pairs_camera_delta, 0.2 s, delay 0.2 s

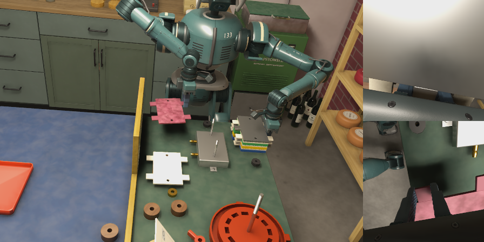R 16 -79 1553, -11 79 60, 15 61 -78, 25. L 365 76 1595, -11 80 60, -3 -60 80, 26. Base. Camera 989, 11 -79 -60

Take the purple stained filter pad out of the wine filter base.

R: position x=-9 y=+49 z=+38 rotation rx=+0.0 ry=+0.0 rz=+0.2 grip=-9 | L: position x=-1 y=+0 z=+1 rotation rx=+0.3 ry=-0.2 rz=-0.1 grip=-9 | base forward=+0 left=+0 turn_left=+0.0
